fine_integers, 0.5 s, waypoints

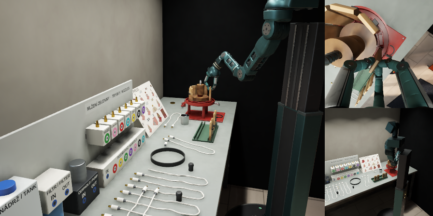R 192 -519 212, 6 -3 -100, -87 49 -7, 6, tips 0 -19 153, 7 4 148, -7 4 148. Base. Camera 926 1255 637, -20 -94 -29, -98 21 -1
19163,-51927,21230,-15564,26812,-926,631,0,-1922,15259,656,378,14799,-655,378,14778,0,0,0

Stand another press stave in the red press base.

19158,-51941,20396,-15561,26813,-938,0,0,328,14068,-951,-547,13665,886,-488,13667,-5,0,2
